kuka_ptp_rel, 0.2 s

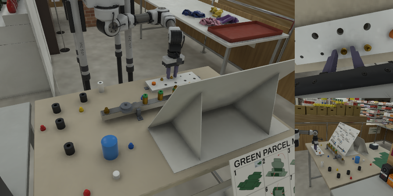R joints -105 91 90 125 90 90 156, 533 265 882, 0 0 -100, 6 -100 0, 33. Torso joints 624. Base. Camera 1413 -265 1482, -73 32 -60, 39 92 2

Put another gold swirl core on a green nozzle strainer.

PTP_REL {A1 -0.08, A2 -0.12, A3 0.28, A4 0.10, A5 0.27, A6 -0.16, A7 -0.03}
